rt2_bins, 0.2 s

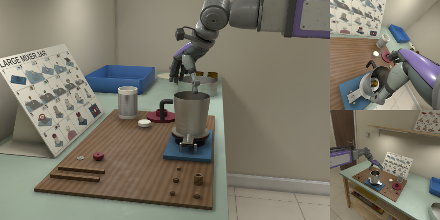R 657 20 197, 2 1 -100, 76 -65 1, 93, tips 15 -18 118, 21 111 115, 4 112 119, -12 113 115, -28 109 93. Base. Camera 344 881 406, 37 -88 -30, -92 -40 2

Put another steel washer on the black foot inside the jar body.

0 128 128 128 128 128 128 23 128 132 130 125 124 130 128 87 120 128 91 128 129 105 136 128 128 128
